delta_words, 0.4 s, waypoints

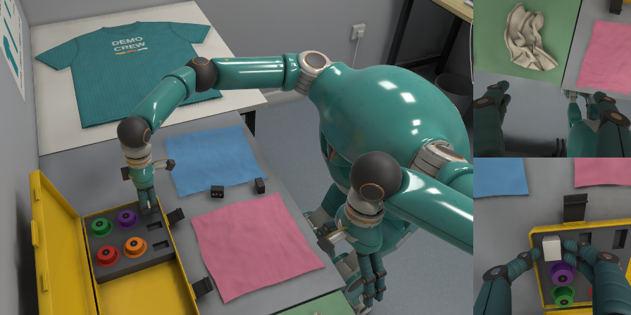R -234 847 704, -2 100 -3, 34 -2 -94, 36, tips 0 -27 145, 12 26 146, -12 26 146. L 200 677 417, 0 100 0, -48 0 88, 126, tips 0 75 145, 12 -74 147, -12 -74 147. Base. Camera 1689, 0 70 72, 100 0 0

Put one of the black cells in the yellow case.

R right 15 up 21 away 5 ccw 5 open 1t500500500i500499500m500500500
